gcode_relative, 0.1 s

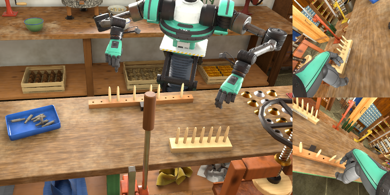R 490 -276 180, 0 0 -100, 99 14 0, 19, tips 15 23 125, 15 70 125, 6 44 74, -10 41 66, -21 39 59. L 587 255 158, -2 1 -100, -90 44 2, 49, tips 15 -14 125, 24 -80 125, 6 -77 126, -9 -40 66, -21 -39 60. Base. Camera 1671 128 913, -79 -16 -59, -24 97 6

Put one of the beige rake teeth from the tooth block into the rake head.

T1 G91 G1 X0.0 Y0.0 Z0.0 A0.0 B0.0 C0.0 S18.0
T2 G91 G1 X10.7 Y3.7 Z-0.4 A-0.1 B-0.1 C4.1 S35.0
T2 M100 (thumb) 0.0 -2.4 0.0
